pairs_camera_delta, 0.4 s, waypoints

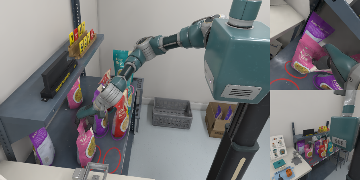R -218 175 943, -10 83 54, -99 -13 1, 1, tips 17 48 121, 22 64 128, 4 63 126, -13 66 122, -28 83 109. Base. Camera 850, 5 -83 -55

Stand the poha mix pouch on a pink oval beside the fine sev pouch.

position x=+6 y=-52 z=-36 rotation rx=+0.6 ry=+0.1 rz=-0.1 grip=-1 thumb thumb_x=+2 thumb_y=+11 thumb_z=-5 index index_x=-1 index_y=-9 index_z=-3 middle middle_x=+0 middle_y=-4 middle_z=-1 ring ring_x=+0 ring_y=-1 ring_z=+0 little little_x=+0 little_y=+0 little_z=+0 | base forward=+0 left=+0 turn_left=+0.0
